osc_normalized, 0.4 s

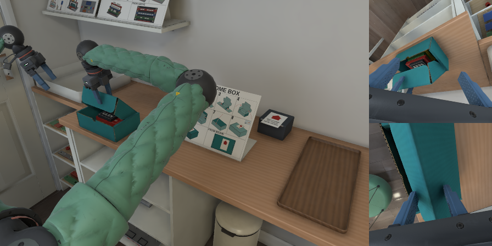R 716 238 164, 19 -1 -98, 98 -6 19, 48. L 622 446 226, 29 -36 -89, 76 65 -2, 110. Base. Camera -24 -576 661, 75 43 -51, 50 -87 1

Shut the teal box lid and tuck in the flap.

[-0.121, 0.005, -0.222, -0.026, -0.480, 0.006, 0.12, 0.006, 0.001, -0.004, 0.000, 0.000, 0.000, -1.00, 0.000, 0.000, 0.001]
